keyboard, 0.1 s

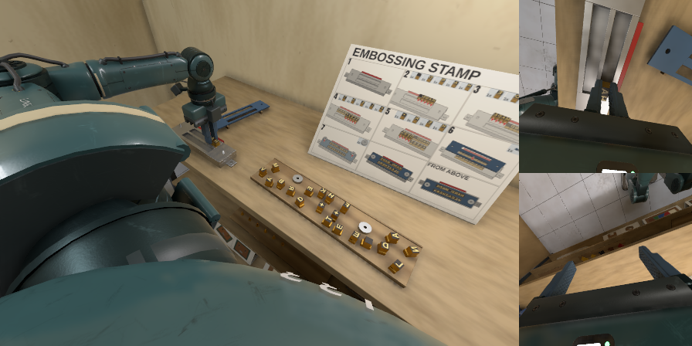R 438 181 -236, 0 100 0, -65 0 76, 110. L -144 397 518, 0 100 0, 64 0 77, 13. Base. Head 49 47. Camera 438, 0 73 68, 100 0 0

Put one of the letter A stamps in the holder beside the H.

L> f1 w1 x13
